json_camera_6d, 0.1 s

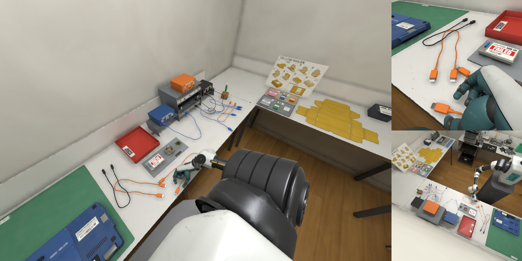R -85 285 701, -23 95 19, -93 -27 25, 17, tips 15 24 125, 15 69 125, 6 43 74, -10 40 66, -22 39 60. Base. Head -50 48. Camera 748, 0 -67 -75
{"arm": {"position": [-0.085, 0.285, 0.701], "rotation": [-0.290, 0.117, -0.950, -0.928, -0.275, 0.250], "gripper": 0.017, "thumb": [0.015, 0.024, 0.125], "index": [0.015, 0.069, 0.125], "middle": [0.006, 0.043, 0.074], "ring": [-0.010, 0.040, 0.066], "little": [-0.022, 0.039, 0.060]}, "base": [0.000, 0.000, 0.000], "head": [-0.871, 0.838]}

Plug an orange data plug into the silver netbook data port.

{"arm": {"position": [-0.095, 0.304, 0.701], "rotation": [-0.284, 0.120, -0.951, -0.931, -0.273, 0.244], "gripper": 0.017, "thumb": [0.015, 0.024, 0.125], "index": [0.015, 0.070, 0.125], "middle": [0.006, 0.043, 0.074], "ring": [-0.010, 0.040, 0.066], "little": [-0.022, 0.039, 0.060]}, "base": [0.000, 0.000, 0.000], "head": [-0.868, 0.839]}
